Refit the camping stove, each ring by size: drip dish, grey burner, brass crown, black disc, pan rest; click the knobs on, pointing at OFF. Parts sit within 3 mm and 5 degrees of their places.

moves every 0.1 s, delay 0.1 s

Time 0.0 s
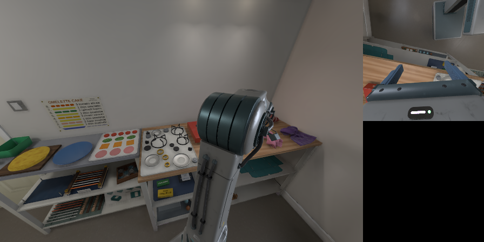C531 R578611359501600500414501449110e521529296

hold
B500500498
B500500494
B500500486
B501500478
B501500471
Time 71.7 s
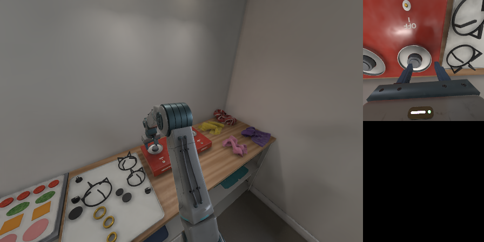C531 R445648407486597520419501441057e493547331

R474502451497500497500
R474504452496499497500
R474506452496499498500
R474508452497500498500
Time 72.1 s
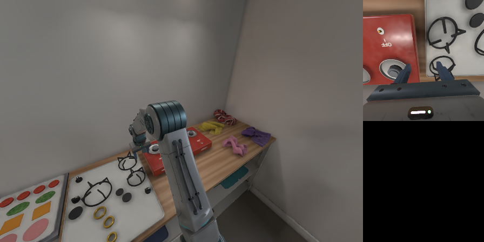C531 R434648387490598515420501440067e487542321

R473509451497500498500
R473509452497500498500
R474510453496500498500
R475511453496500497500
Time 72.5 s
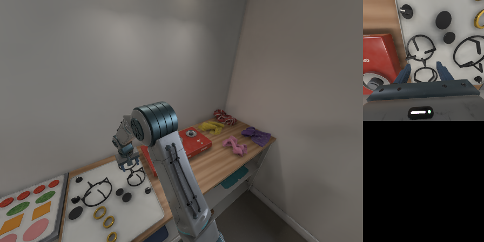C531 R423652366492599511420501440067e481541314

R474512453497500497500
R474513453497500498500e482505492
R475514453497500498500e482506494
R475515454496500498500e479508493
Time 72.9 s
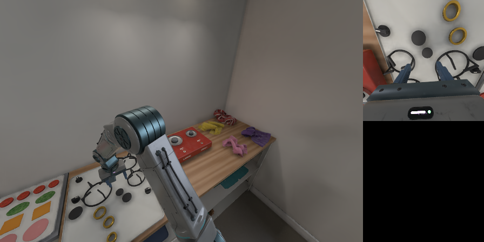C531 R412657347496600507420501441067e473542310

R475515455496499498500e478509491
R478515460497500498500e479510492
R482514467498500499500
R488512477
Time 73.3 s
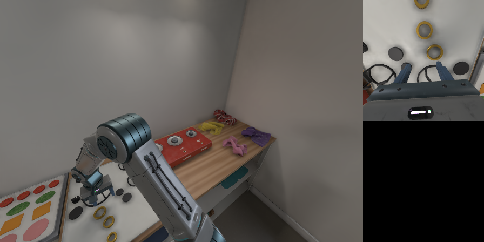C531 R402664328499600502420501440067e464546306

R492509486
R497504494
R499501498
hold
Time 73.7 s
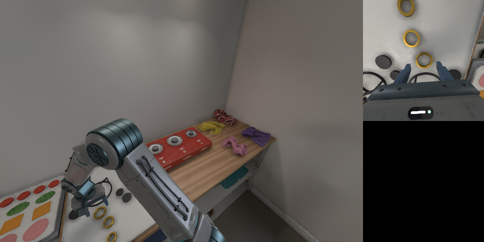C531 R398668321500600501420500440067e460548304

hold
R500508500
R500517500
R500520500
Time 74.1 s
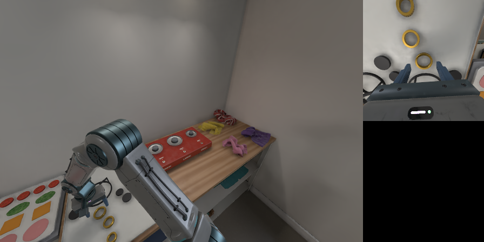C531 R398670321499600501420500440067e459549305

R500517500
R500511500
R500507500
R500503500
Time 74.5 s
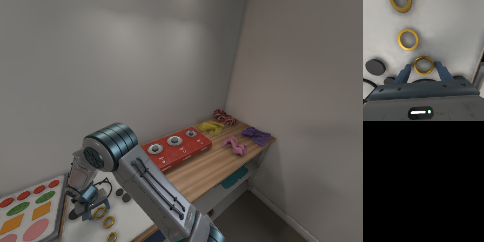C531 R398676321500600501420500440067e456553306

hold
hold
R500500500500500500470
hold
hold
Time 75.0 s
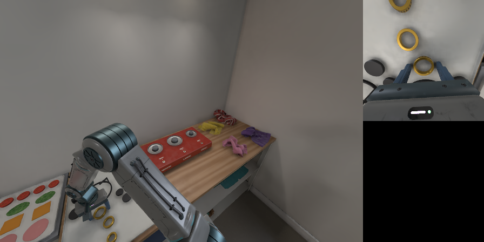C531 R398677321499600501420500440065e456553306

hold
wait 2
R501491500
R502481502
R507469509
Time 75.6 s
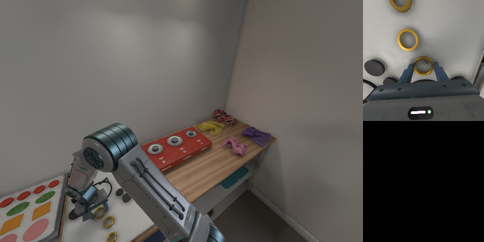C531 R398676321500600501420500440052e456552306

R513463518
R521463528
R527469536
R531476542500501499500
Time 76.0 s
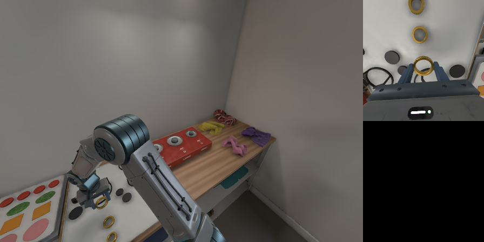C531 R403661328499600501420500440052e466545306

R532480544
R533484545
R533487545
R533489545500501500500
